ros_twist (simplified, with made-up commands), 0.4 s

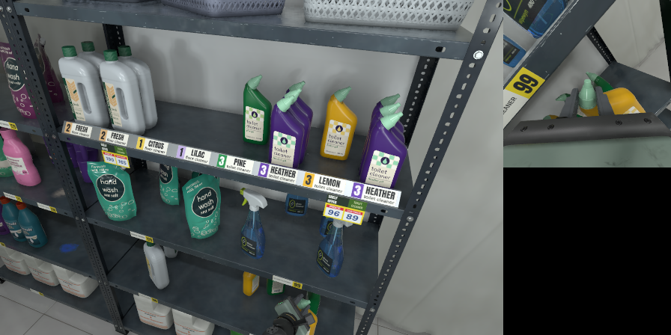R 516 -277 298, 91 -22 -35, -39 -73 -56, 29. Base. Camera -145 -289 1240, 80 26 -54, 33 -94 3

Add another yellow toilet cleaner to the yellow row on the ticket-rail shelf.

twist: {linear: {x: -0.111, y: -0.027, z: 0.191}, angular: {x: -0.02, y: 0.01, z: 0.47}}
gripper: {position: 0.019}
cmd_vel: {linear: {x: 0.000, y: 0.000}, angular: {z: 0.000}}
